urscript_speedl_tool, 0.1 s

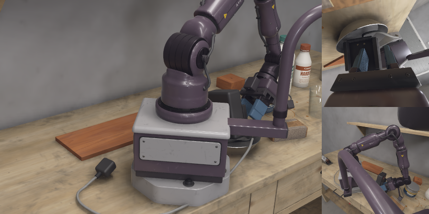R 251 575 1258, -45 68 -58, 54 -31 -78, 42. Camera 659, 1 41 91, 100 -3 0

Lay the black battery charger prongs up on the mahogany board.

speedl(in_tool([0.000, 0.000, 0.000, 0.00, 0.00, 0.00]), a=5)
rq_move(249)
